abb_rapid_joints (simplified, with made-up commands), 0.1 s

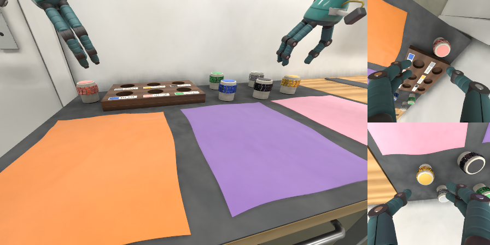R joints 52 76 -3 94 -109 96 112, 556 -462 905, 31 0 -95, 7 100 2, 69, tips 0 -44 146, 12 43 146, -12 43 146. L joints 106 57 -65 89 -88 80 79, 597 107 920, 16 -24 -96, 91 41 5, 70, tips 0 45 145, 12 -42 147, -12 -42 147. Torso joints 393. Base. Head -14 29. Camera 185 -23 945, 85 -22 -48, -25 -97 0
T_ROB_R: MoveAbsJ [52.0,75.7,-2.7,93.8,-108.8,95.7,112.0], v10, fine, tool0;
T_ROB_R: g_MoveTo 69.4;
T_ROB_R: Set_thumb [0.0,-43.9,145.6];
T_ROB_R: Set_index [11.5,42.6,146.4];
T_ROB_R: Set_middle [-11.5,42.6,146.4];
T_ROB_L: MoveAbsJ [105.9,57.2,-64.9,88.8,-87.7,80.2,79.1], v10, fine, tool0;
T_ROB_L: g_MoveTo 69.9;
T_ROB_L: Set_thumb [0.0,44.6,145.4];
T_ROB_L: Set_index [11.5,-42.4,146.8];
T_ROB_L: Set_middle [-11.5,-42.4,146.8];
Set_torso [393.0];
Set_base [0.0,0.0,0.0];
Set_head [-14.4,28.6];

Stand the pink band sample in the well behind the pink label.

T_ROB_R: MoveAbsJ [51.9,75.7,-2.7,93.9,-108.9,95.6,112.1], v10, fine, tool0;
T_ROB_R: g_MoveTo 69.8;
T_ROB_R: Set_thumb [0.0,-43.8,145.6];
T_ROB_R: Set_index [11.5,43.0,146.7];
T_ROB_R: Set_middle [-11.5,43.0,146.7];
T_ROB_L: MoveAbsJ [105.2,57.7,-65.1,87.6,-88.8,79.0,85.4], v100, fine, tool0;
T_ROB_L: g_MoveTo 70.4;
T_ROB_L: Set_thumb [0.0,44.3,145.4];
T_ROB_L: Set_index [11.5,-42.9,146.9];
T_ROB_L: Set_middle [-11.5,-42.9,146.9];
Set_base [0.1,-0.1,0.0];
Set_head [-14.5,28.5];
